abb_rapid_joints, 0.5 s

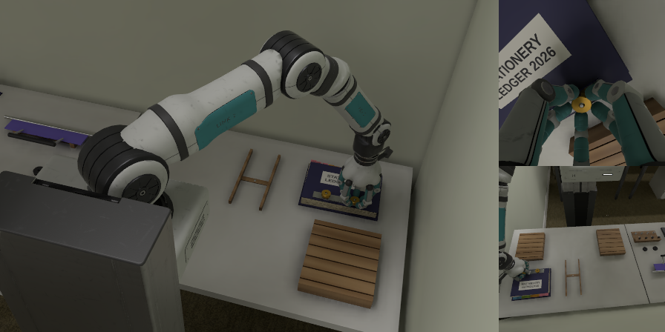R joints 38 72 69 0 39 142, 564 -388 55, 0 0 -100, -100 0 0, 25, tips 0 -20 147, 18 -5 147, 11 17 147, -13 16 148, -20 -6 147. Torso joints 836. Base. Camera -487 -351 1135, 70 18 -69, 27 -96 2
MoveAbsJ [37.7,72.0,68.5,0.3,39.5,142.2], vmax, fine, tool0;
g_MoveTo 24.6;
Set_thumb [0.0,-19.6,146.6];
Set_index [18.5,-5.2,146.8];
Set_middle [11.3,16.9,146.7];
Set_ring [-13.0,16.5,147.6];
Set_little [-19.7,-6.5,146.8];
Set_torso [836.2];
Set_base [0.0,0.0,0.0];

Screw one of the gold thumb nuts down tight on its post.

MoveAbsJ [37.7,72.0,68.6,0.3,39.6,83.2], vmax, fine, tool0;
g_MoveTo 32.5;
Set_thumb [0.0,-24.6,146.6];
Set_index [22.5,-7.2,146.8];
Set_middle [13.4,18.8,145.8];
Set_ring [-16.0,19.4,146.6];
Set_little [-23.7,-7.5,146.8];
Set_base [0.1,-0.1,0.0];
